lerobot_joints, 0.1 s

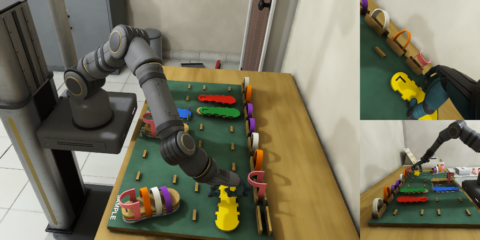R joints 20 45 -33 85 84 47 -96, 533 -310 40, 15 0 -99, 99 -2 15, 31, tips 13 9 91, 13 70 92, 5 37 62. Torso joints 460. Base. Camera 448 -790 650, -8 79 -61, 99 10 1
{"j1.pos": 20.1, "j2.pos": 44.8, "j3.pos": -33.1, "j4.pos": 85.0, "j5.pos": 84.1, "j6.pos": 47.2, "j7.pos": -95.6, "grip.pos": 38, "thumb_x.pos": 13.2, "thumb_y.pos": 9.5, "thumb_z.pos": 91.1, "index_x.pos": 12.6, "index_y.pos": 69.6, "index_z.pos": 91.7, "middle_x.pos": 5.2, "middle_y.pos": 36.6, "middle_z.pos": 62.1, "t1.pos": 460.3, "forward.pos": 0.0, "left.pos": 0.0, "turn_left.pos": 0.0}

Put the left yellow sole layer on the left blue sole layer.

{"j1.pos": 21.0, "j2.pos": 46.6, "j3.pos": -31.7, "j4.pos": 84.9, "j5.pos": 86.0, "j6.pos": 46.6, "j7.pos": -98.2, "grip.pos": 38, "thumb_x.pos": 13.3, "thumb_y.pos": 9.6, "thumb_z.pos": 91.1, "index_x.pos": 12.6, "index_y.pos": 69.7, "index_z.pos": 91.7, "middle_x.pos": 5.2, "middle_y.pos": 36.6, "middle_z.pos": 62.0, "t1.pos": 460.3, "forward.pos": 0.0, "left.pos": -0.1, "turn_left.pos": 0.0}
